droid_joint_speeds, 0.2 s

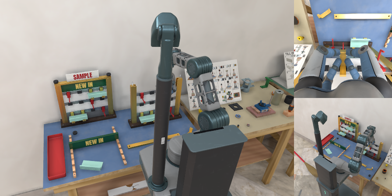R joints 79 -90 29 80 2 70 -39, 533 -84 261, 3 -1 -100, 67 74 2, 24, tips 0 -23 156, 23 0 156, 0 20 156, -19 0 156. Torso joints 594. Base. Camera -700 415 1096, 80 -24 -55, -28 -96 2

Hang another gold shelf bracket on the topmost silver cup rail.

[0.09, -0.08, -0.03, 0.09, -0.04, -0.15, 0.03, 0.95, 0.000, 0.000, 0.000, 0.000, 0.000, 0.000, 0.000, 0.005, 0.004, 0.000, 0.000, 0.000, 0.000, 0.000, 0.000, 0.00]
